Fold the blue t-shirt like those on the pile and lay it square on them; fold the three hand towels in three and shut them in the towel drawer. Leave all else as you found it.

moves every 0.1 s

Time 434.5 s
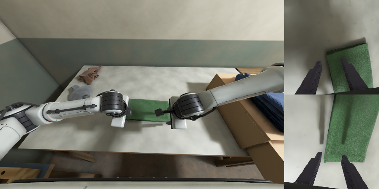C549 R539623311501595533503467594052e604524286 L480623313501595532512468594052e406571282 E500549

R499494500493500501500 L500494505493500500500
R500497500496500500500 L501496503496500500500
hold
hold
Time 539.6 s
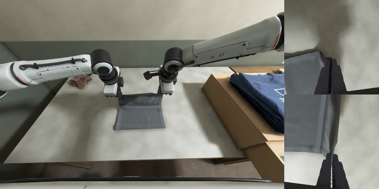C549 R528605338500595531498469595004e588507288 L470605336500595531502469595004e401540288 E500549

R501500498
L500500500
R500500500
hold
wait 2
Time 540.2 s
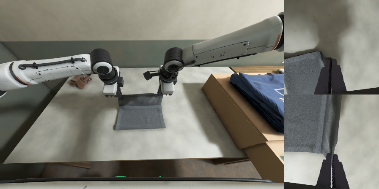C549 R528605338500595530498470595004e588507288 L470605335500595530502470595004e400540288 E500549

R501501496 L500501496
R501501491501500500500 L500502491501501501500
R501502486 L500503486501502501500
R502504482 L500504483501503501500
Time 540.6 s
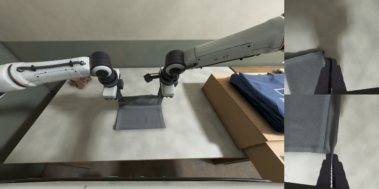C549 R528605335499595531498469595004e589506287 L470606332500595531504469595004e399541287 E500549

R502506481 L500506483501503501500
R501507482501500500500 L500507482500502501500e498501498
R501507483 L500507483500502501500e497499498
R501508483501500500500 L500507483501502501500
